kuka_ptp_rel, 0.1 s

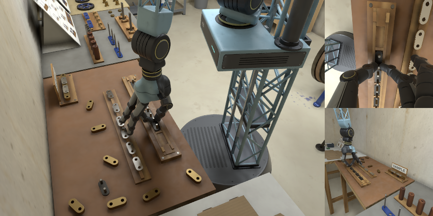R joints -41 32 2 134 -2 14 26, 400 314 48, 0 2 -100, 95 31 1, 2, tips 0 -14 175, 30 94 176, 0 11 178, -30 103 173. Torso joints 536. Camera 404 949 672, -4 -74 -67, -100 6 -1

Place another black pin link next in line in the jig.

PTP_REL {A1 -0.11, A2 0.06, A3 -0.05, A4 -0.03, A5 -0.02, A6 -0.34, A7 0.06}
GRIP(0.0)
